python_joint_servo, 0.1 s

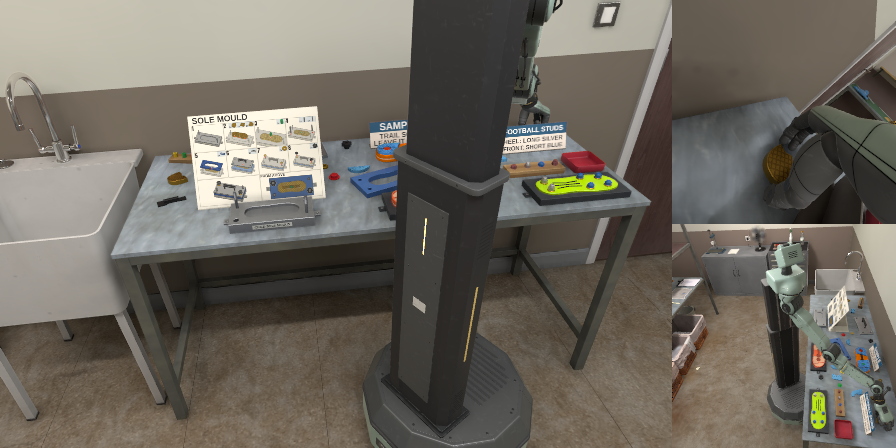R joints -29 42 35 -27 -49 47, 751 308 21, 0 0 -100, 100 -10 0, 72, tips 20 11 148, 30 102 150, 8 101 150, -13 48 80. Torso joints 744. Base. Camera -913 -628 825, 49 66 -57, 79 -61 -4
arm.servo_j([-0.503, 0.737, 0.607, -0.472, -0.848, 0.825])
arm.gripper.move(0.072)
arm.move_thumb(0.020, 0.011, 0.148)
arm.move_index(0.030, 0.102, 0.150)
arm.move_middle(0.008, 0.101, 0.150)
arm.move_ring(-0.013, 0.048, 0.080)
torso.move(0.744)
base.move(0.000, 0.000, 0.000)

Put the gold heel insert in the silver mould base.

arm.gripper.move(0.066)
arm.move_thumb(0.020, 0.015, 0.148)
arm.move_index(0.031, 0.099, 0.150)
arm.move_middle(0.008, 0.098, 0.150)
arm.move_ring(-0.013, 0.048, 0.081)
